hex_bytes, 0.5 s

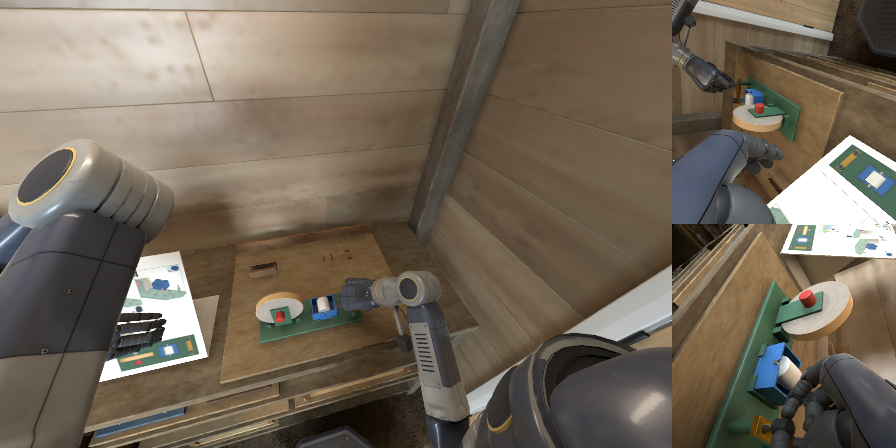R 50 584 323, -1 91 42, -100 0 0, 5, tips 18 32 107, 18 59 109, 7 45 62, -10 43 56, -22 42 50. L -421 458 189, -19 78 60, -97 -24 -1, 96, tips 15 12 123, 21 -106 124, 4 -106 125, -13 -107 122, -28 -104 102. Base. Camera 1513, 0 66 75, 100 0 0

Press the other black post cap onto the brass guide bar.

80E803825800800800FFF800800800800800800800800800800800800800800800800800800800800800000800800800800800800800800800800800800800800800800800800
